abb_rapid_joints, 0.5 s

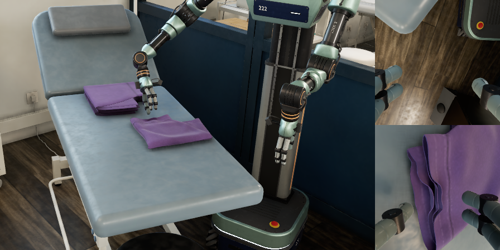R joints -21 48 64 107 -55 -106, 325 -482 56, 36 50 -78, 46 63 62, 55, tips 0 -37 146, 12 36 147, -12 36 147. L joints 22 -4 72 -3 -103 1, 504 207 126, -14 0 -99, -99 0 14, 80, tips 0 49 145, 12 -48 147, -12 -48 147. Torso joints 809. Base. Camera 1962 578 913, -80 -42 -43, -49 87 5
T_ROB_R: MoveAbsJ [-20.7,48.3,64.4,107.1,-55.1,-106.1], vmax, fine, tool0;
T_ROB_R: g_MoveTo 55.4;
T_ROB_R: Set_thumb [0.0,-36.6,145.8];
T_ROB_R: Set_index [11.5,35.7,146.8];
T_ROB_R: Set_middle [-11.5,36.0,146.5];
T_ROB_L: MoveAbsJ [22.2,-3.7,72.3,-3.0,-102.6,1.2], vmax, fine, tool0;
T_ROB_L: g_MoveTo 79.9;
T_ROB_L: Set_thumb [0.0,48.9,145.4];
T_ROB_L: Set_index [11.5,-48.0,146.7];
T_ROB_L: Set_middle [-11.5,-48.3,146.9];
Set_torso [809.3];
Set_base [0.0,0.0,0.0];

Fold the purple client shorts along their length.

T_ROB_R: MoveAbsJ [-28.4,55.9,78.3,95.9,-48.9,-86.8], vmax, fine, tool0;
T_ROB_R: Set_thumb [0.0,-36.3,145.8];
T_ROB_R: Set_index [11.5,35.6,146.9];
T_ROB_R: Set_middle [-11.5,36.0,146.6];
T_ROB_L: g_MoveTo 80.3;
T_ROB_L: Set_thumb [0.0,49.1,145.4];
T_ROB_L: Set_index [11.5,-47.6,146.8];
T_ROB_L: Set_middle [-11.5,-48.1,147.0];
